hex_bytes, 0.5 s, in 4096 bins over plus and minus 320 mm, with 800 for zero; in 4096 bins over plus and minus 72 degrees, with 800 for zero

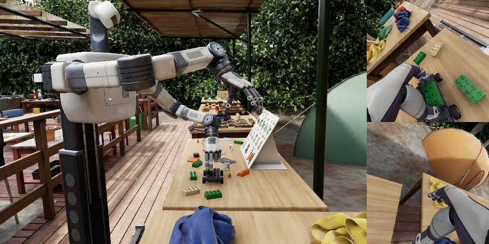R 203 114 971, 0 100 0, 88 0 -48, 96, tips 15 -12 123, 21 106 124, 4 106 125, -13 107 122, -28 104 102. L 106 406 1254, 0 100 0, 11 0 99, 58, tips 16 -9 124, 24 -82 125, 6 -82 125, -10 -43 56, -22 -42 51. Base. Camera 468, -1 15 99, 100 4 0

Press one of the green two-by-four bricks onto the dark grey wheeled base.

8008008008008008000008008008008008008008008008008008008008008008008017FF8178008008008B88017D97F67FC8137FD8018137FD800800800800800800800800800
